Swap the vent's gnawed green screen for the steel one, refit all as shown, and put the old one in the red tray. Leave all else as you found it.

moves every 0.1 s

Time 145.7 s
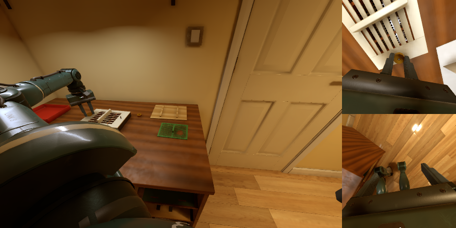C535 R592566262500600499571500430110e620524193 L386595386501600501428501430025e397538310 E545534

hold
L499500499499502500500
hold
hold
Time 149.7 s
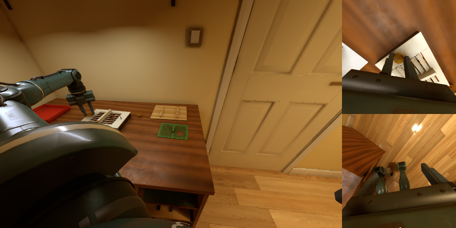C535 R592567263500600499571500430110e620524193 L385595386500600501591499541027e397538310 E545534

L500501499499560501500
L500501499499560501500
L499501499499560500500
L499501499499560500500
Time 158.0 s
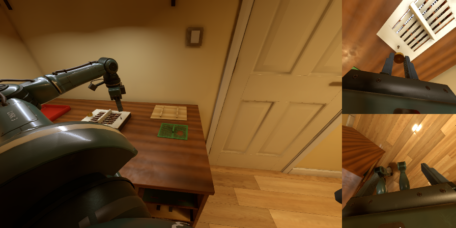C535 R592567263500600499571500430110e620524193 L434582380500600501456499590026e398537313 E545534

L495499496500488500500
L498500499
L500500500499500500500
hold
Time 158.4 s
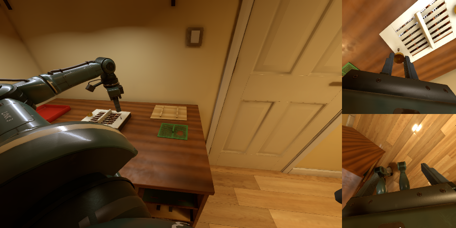C535 R592567263500600499571500430110e620524193 L433582378500600501447499585026e398537312 E545534

L500500500500500500500
L500501500
L500508499
L500515499
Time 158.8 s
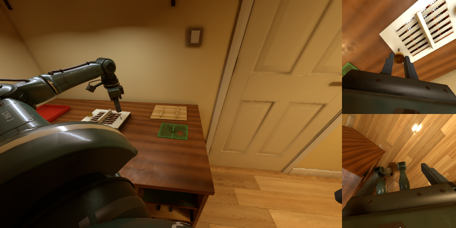C535 R592567263500600499571500430110e620524193 L433583378500600501447499585026e398537311 E545534

L500518499
L500516499
L500509499
hold
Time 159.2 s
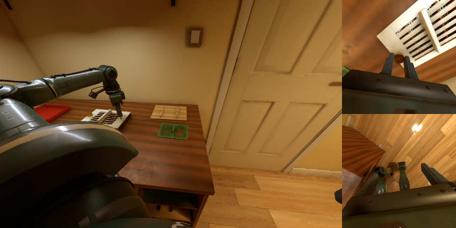C535 R592567262500600499571500430110e620524193 L433590378500600501447499585026e397536311 E545534

L500500500
L500500500
hold
L500502500
L500504500
L500505500
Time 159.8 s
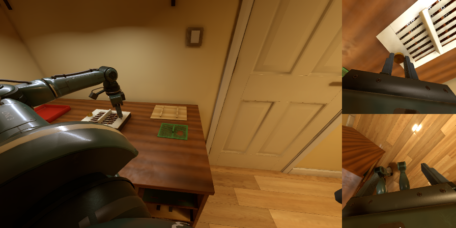C535 R592567262500600499571500430110e620524193 L433591378500600501447499585026e397536311 E545534

L500505500
L500506500
L500506500
L500505500
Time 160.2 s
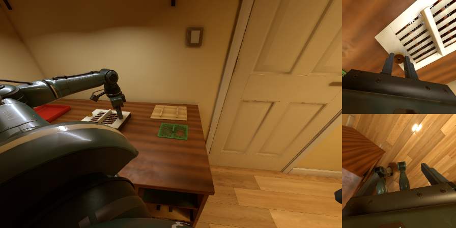C535 R592567262500600499571500430110e620524193 L433594378500600501447499585025e397536311 E545534

L500504500
L500500500
hold
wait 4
L501500500500525500500
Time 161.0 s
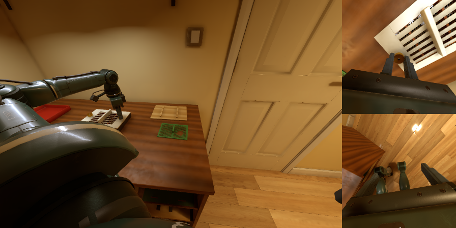C535 R592567263500600499571500430110e620524193 L432594378500600501447499585025e397536311 E545534

L501500500500550500500
L501500500500559499500
L500500499500559500500
L500500499499560500500e500504501
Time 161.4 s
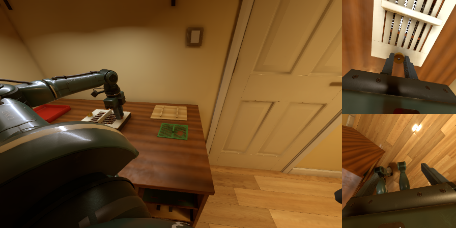C535 R592567262500600499571500430110e620524193 L432594378500600501524499597025e397536310 E545534

L500500499499560500500
L500500499499560500500
L500500499499560501500
L500500499499560501500
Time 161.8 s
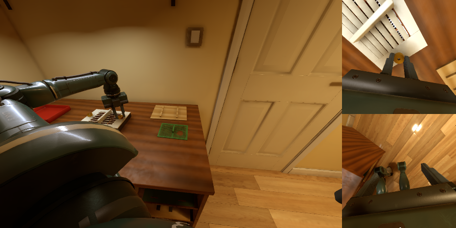C535 R592567262500600499571500430110e620524193 L432594378501600501586499552025e397537310 E545534

L500500499499560501500e500504501
L500500499499560501500
L499500500499560501500
L499500500500560501500
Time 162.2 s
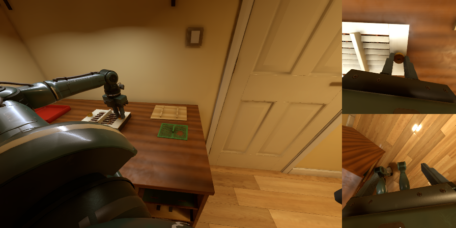C535 R592567263500600499571500430110e620524193 L433594378501600501589500455025e397538311 E545534

L499500500500560500500
L499500500500560500500
L500500500500560501500e500505501
L500500500500560501500
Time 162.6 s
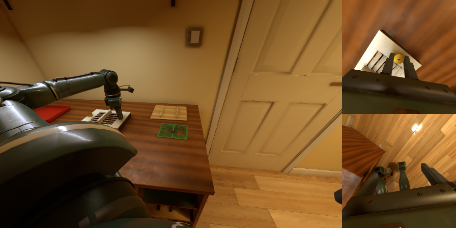C535 R592567262500600499571500430110e620524193 L433594378501600501521501402025e397538311 E545534

L500500500500560501500
L500500500500560501500
L500500500500560500500
L500500500500560500500
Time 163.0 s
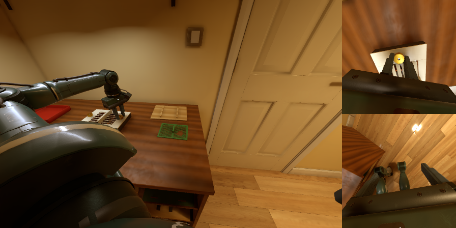C535 R592567263500600499571500430110e620524193 L433594378501600501437501423025e397538311 E545534

L500500500500560501500e500502500
L500500500500560501500
L500500500499556500500
L500500500499535500500
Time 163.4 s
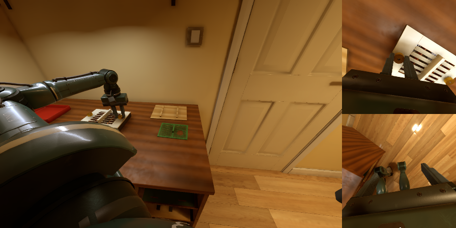C535 R592566263500600499571500430110e620524193 L433594378501600501400501499025e397538311 E545534

L501500500500513500500
hold
hold
L501500500500475500510
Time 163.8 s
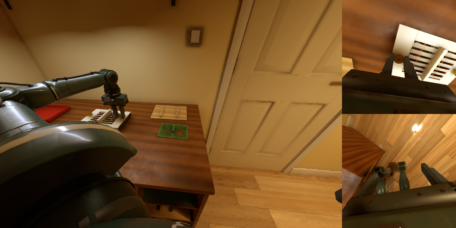C535 R592566263500600499571500430110e620524193 L433594378500600501401500510025e397538311 E545534

L501501500500450500500e500503501
L500501500501440500500
L499500500501440500500
L499500500500440500500
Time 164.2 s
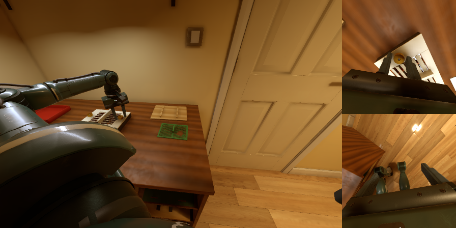C535 R592567263500600499571500430110e620524193 L433594378500600501424501435035e397539311 E545534

L500500501500440500500
L500500500500440500500
L500500500500440500500e500501500
L500500500501440499500
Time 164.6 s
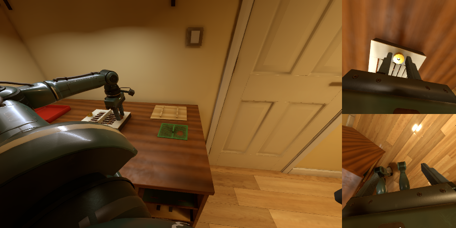C535 R592567262500600499571500430110e620524193 L433594378500600501503501400035e397538311 E545534

L500500500501440499500
L500500500500440500500
L500500500500440500500e501501502
L500500500500441500500
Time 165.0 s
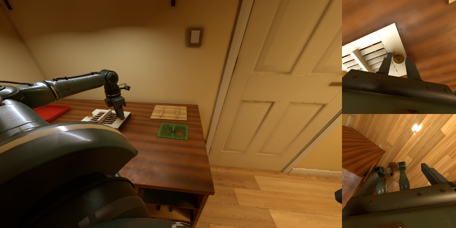C535 R592567262500600499571500430110e620524193 L433594378500600501580501440035e397537311 E545534

L500500500500440499500
L500500500500440499500
L500500500500440500500e500500500
L500500500500440500500
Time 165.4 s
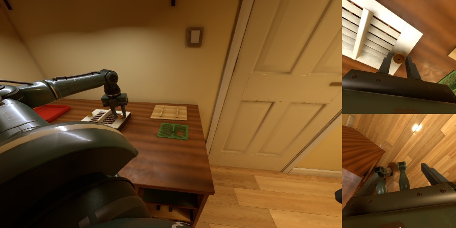C535 R592567263500600499571500430110e620524193 L433594378500600501597500525035e397537311 E545534

L500501500500440500500
L499500500501440500500
L500500500501440500500e499502499
L500500500500440499500
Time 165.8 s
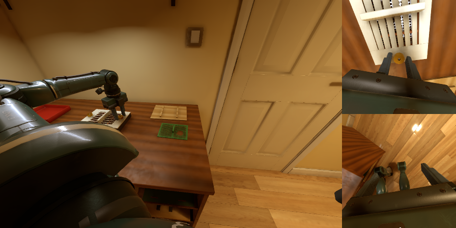C535 R592567263500600499571500430110e620524193 L432594378500600501541499591035e397537311 E545534

L500500500500441499500
L500500500500440500500
L500500500500448500487
L500500500500490500500
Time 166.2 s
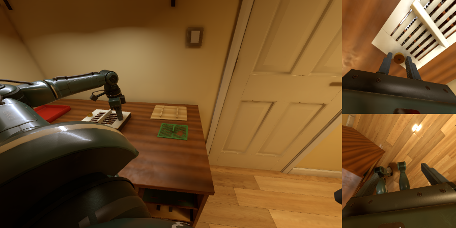C535 R592567262500600499571500430110e620524193 L433595378501600500459500591032e397536311 E545534

L500500500500534500500
L500500500500556500500e499504499
L500500500500560500500
L500500500500560500493
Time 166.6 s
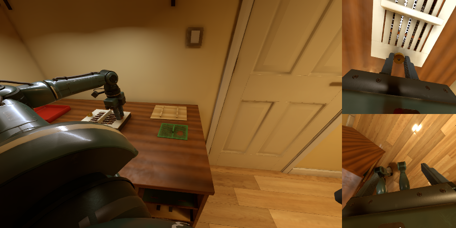C535 R592567262500600499571500430110e620524193 L433595378501600501524499597027e397537311 E545534

L500500500500560500504
L500500500500560500500
L500500500500560500500e500504501
L500500500500560501500
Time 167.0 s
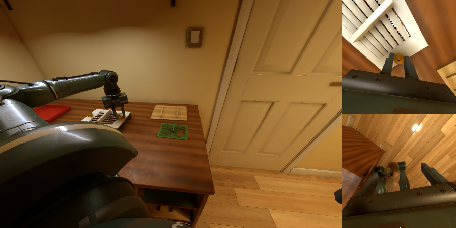C535 R592567263500600499571500430110e620524193 L433595378501600501591499542027e397537311 E545534

L500500500500560501500
L500500500500560500500
L500500500500560500500
L500500500500560501500
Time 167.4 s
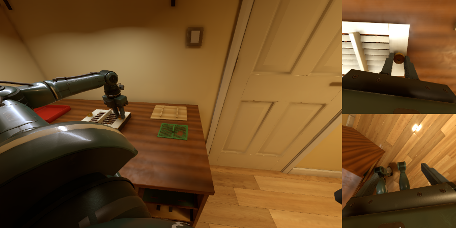C535 R592567263500600499571500430110e620524193 L433595378501600501594500466027e397537311 E545534

L500500500500560501500e500505501
L500500500500560501500
L500500500500561501500
L500500500500560501500
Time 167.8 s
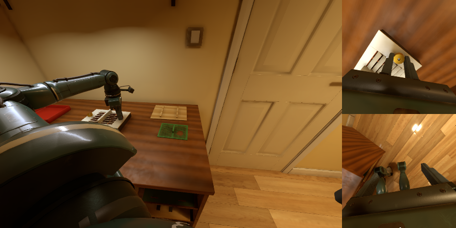C535 R592567262500600499571500430110e620524193 L433595378501600501532501405027e397538311 E545534

L500500500500560500500
L500500500500560500500
L500500500500560500500e500504501
L500500500500560500500
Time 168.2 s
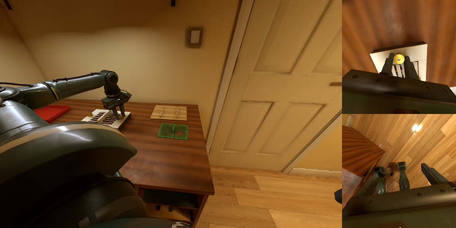C535 R592567263500600499571500430110e620524193 L433595378501600501446501416027e397538311 E545534

L500500500500560501500
L500500500500560501500
L500500500499556500500
L500500500499535500500
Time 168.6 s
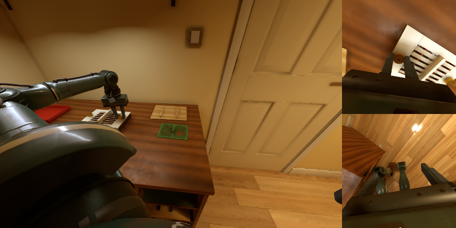C535 R592567263500600499571500430110e620524193 L433595378501600501401501489027e397539311 E545534

L500500500500513500500
hold
hold
L500500500500475500510
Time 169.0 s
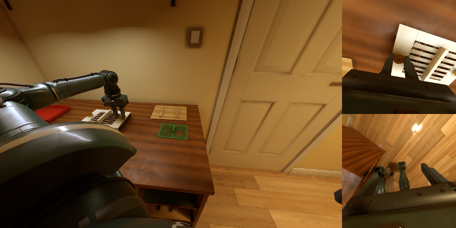C535 R592567262500600499571500430110e620524193 L433595378501600501401501510027e397538311 E545534

L500500500500450500508e500501500
L500500500500440500500
L500500500500440500500
L500500500501440500500e500500500
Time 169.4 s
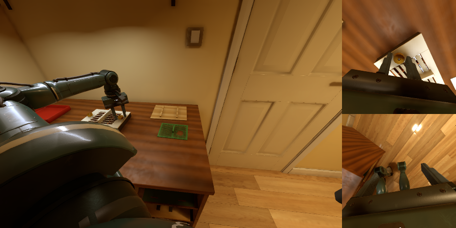C535 R592567262500600499571500430110e620524193 L433595378501600501417501444035e397538311 E545534

L500500500500440500500
L500500500500440500500
L500500500500440500500
L500500500500440500500e500500500
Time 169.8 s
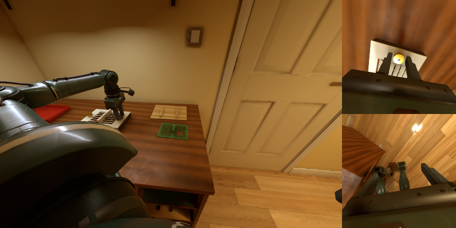C535 R592567263500600499571500430110e620524193 L433594378500600501503501400035e397537311 E545534

L500500500500440500500
L500500500500440500500
L500500500500440500500e500500500
L500500500501440500500
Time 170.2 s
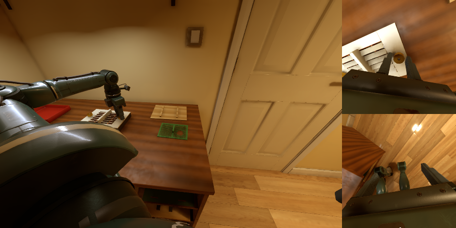C535 R592567263500600499571500430110e620524193 L433594378500600501580500440035e397537311 E545534

L500500500501440500500
L500500500500440500500
L500500500500439499500e500503501
L500500500501440499500
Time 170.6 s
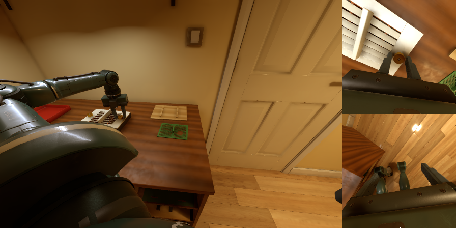C535 R592567263500600499571500430110e620524193 L433595378500600501597500525035e397537311 E545534

L500500500501441500500
L500500500500440500500
L500500500500440499500
L500500500500440499500
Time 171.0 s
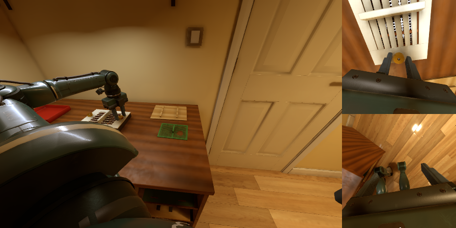C535 R592567262500600499571500430110e620524193 L433595378500600501541499591035e397537311 E545534

L500500500500440500500e500501500
L500500500500440500500
L500500500501449500487
L500500500500490500500
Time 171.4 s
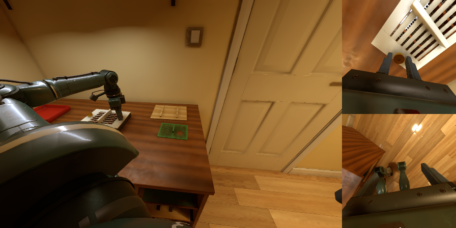C535 R592567262500600499571500430110e620524193 L433595378500600501459499591032e397536311 E545534

L500500500500534500500
L500500500500556500500
L500500500500560500500e500504501
L500500500500560500500
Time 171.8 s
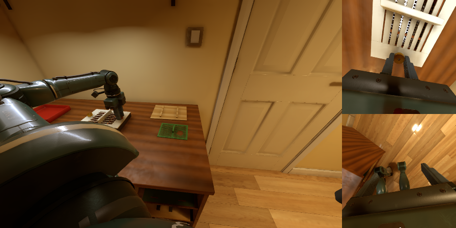C535 R592567262500600499571500430110e620524193 L433595378501600501513499599025e397536311 E545534

L500500500500560501496
L500500500500560501500
L500500500500560500500
L500500500499560500500e500504501
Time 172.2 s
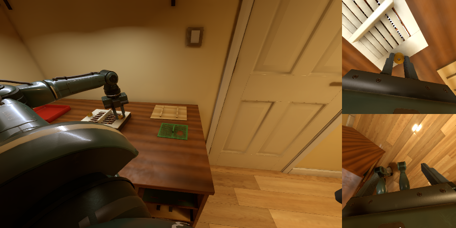C535 R592567263500600499571500430110e620524193 L433595378500600501585499552025e397536311 E545534

L500500500499560501500
L500500500500560501500
L500501500500560501500
L500501500500560501500
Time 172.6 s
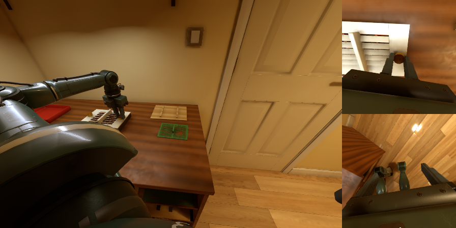C535 R592567263500600499571500430110e620524193 L433595378501600501594500466025e397537311 E545534

L500501500500561501500e500504501
L500501500499560501500
L500501500499560501500
L500501500500560500500
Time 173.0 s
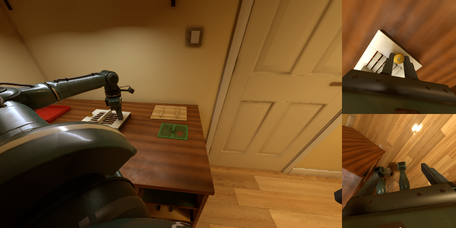C535 R592567263500600499571500430110e620524193 L433595378500600501521501402025e397538311 E545534

L500501500500560500500
L500501500500560500500
L500501500499560500500e500502500
L500501500499560500500
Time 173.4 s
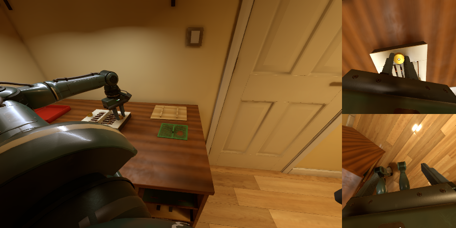C535 R592567262500600499571500430110e620524193 L433595378500600501437501422025e397538311 E545534

L500501500500560500500
L500501500500560500500
L500501500500556501500e500504501
L500501500500535501500
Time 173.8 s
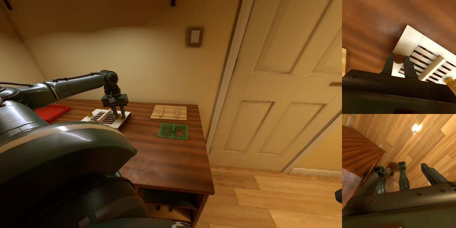C535 R592567263500600499571500430110e620524193 L433595378500600501400500499025e397539311 E545534

L500501500500513500500
hold
hold
L500501500500475500510
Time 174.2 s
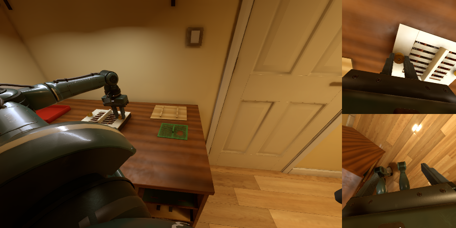C535 R592567263500600499571500430110e620524193 L433595378500600501401500510025e397539311 E545534

L500500500500450500500
L500500500500440500500
L500499500501440500500
L500500501501440500500e500500500
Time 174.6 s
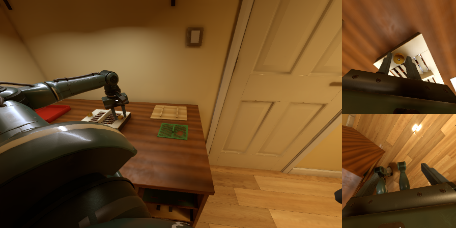C535 R592567262500600499571500430110e620524193 L433595378500600501424501435035e397538311 E545534

L500500500500440499500
L500500500500440499500
L499499500500440500500e500502501
L500500500500440500500
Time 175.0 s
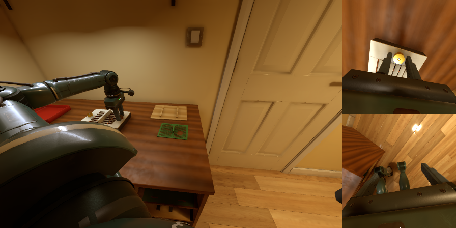C535 R592567263500600499571500430110e620524193 L432595378500600501503501400035e397538311 E545534

L500500500501441500500
L500500500500440500500
L500500500500440500500
L500500500500440500500
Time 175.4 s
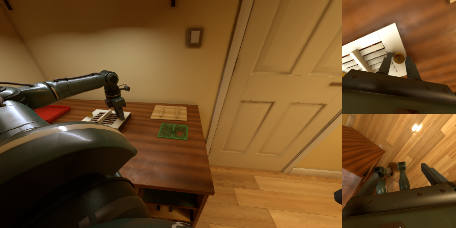C535 R592567262500600499571500430110e620524193 L433595378500600501580500440035e397538311 E545534

L500500500500440500500e500501500
L500500500500440500500
L500500500501440500500
L500499500501440500500
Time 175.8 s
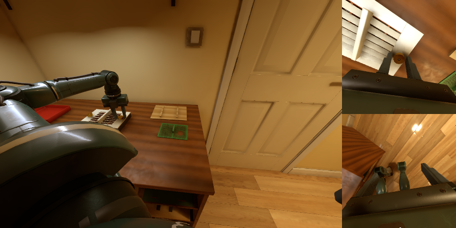C535 R592567262500600499571500430110e620524193 L433595378500600501599500514035e397537311 E545534

L500499500501440499500e500500500
L500500500500440499500
L500500500500440500500
L500500500500440500500
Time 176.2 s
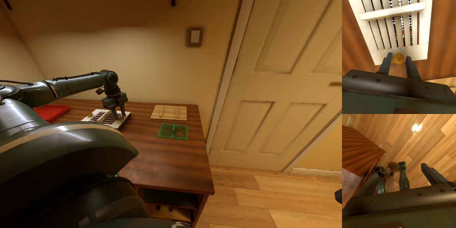C535 R592567262500600499571500430110e620524193 L432595378500600501551499586035e397536311 E545534

L500500500501440500500e500500500
L500500500501440500500
L500500500501449500487
L500500500500490500500
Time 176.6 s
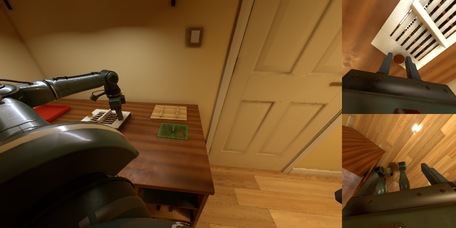C535 R592567262500600499571500430110e620524193 L432595378500600501459499591030e397536311 E545534

L500500500500534500500
L500500500500556500500e500504501
L500500500499560500500
L500500500499560500494
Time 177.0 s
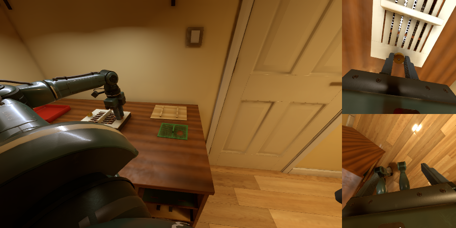C535 R592567262500600499571500430110e620524193 L432594378500600501513499599027e397537311 E545534

L500500500499560500500
L500500500499560500500
L500500500500560500500e500503501
L500500500500560501500
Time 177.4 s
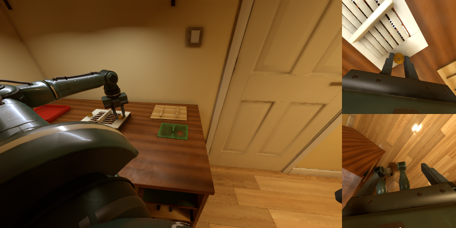C535 R592567263500600499571500430110e620524193 L433595378501600501591499542027e397537311 E545534

L500500500500560501500
L500500499500560501500
L500500499499560501500
L500500499499560501500e500505501
